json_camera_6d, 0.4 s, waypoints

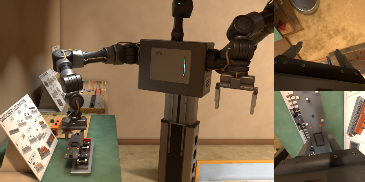R -292 245 1318, -4 98 21, -99 -2 -11, 56. L 350 61 1015, -4 98 21, 89 13 -44, 110. Base. Camera 605, 4 -98 -21
{"right": {"position": [-0.292, 0.245, 1.318], "rotation": [0.103, 0.212, -0.972, -0.994, -0.018, -0.109], "gripper": 0.056}, "left": {"position": [0.350, 0.061, 1.015], "rotation": [0.453, -0.167, 0.876, 0.890, 0.130, -0.436], "gripper": 0.110}, "base": [0.000, 0.000, 0.000]}

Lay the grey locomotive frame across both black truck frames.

{"right": {"position": [-0.276, 0.246, 1.320], "rotation": [0.103, 0.211, -0.972, -0.994, -0.018, -0.109], "gripper": 0.044}, "left": {"position": [0.350, 0.061, 1.016], "rotation": [0.453, -0.167, 0.876, 0.890, 0.131, -0.436], "gripper": 0.110}, "base": [0.000, 0.000, 0.000]}
